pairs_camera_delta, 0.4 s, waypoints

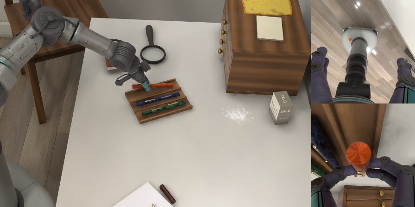R -24 -52 1578, 39 47 79, -41 -68 61, 9, tips 0 -12 84, 8 9 84, -8 8 85. L -336 -226 1474, -3 68 73, 68 55 -48, 83, tips 0 50 96, 8 -49 97, -8 -49 97. Camera 1156, 3 -68 -73

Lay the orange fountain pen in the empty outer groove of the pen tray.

R: position x=+0 y=+9 z=+9 rotation rx=+0.9 ry=+1.6 rz=-3.1 grip=-9 thumb thumb_x=+0 thumb_y=+4 thumb_z=-2 index index_x=+0 index_y=-2 index_z=-1 middle middle_x=+0 middle_y=-4 middle_z=-2 | L: position x=+0 y=+0 z=+0
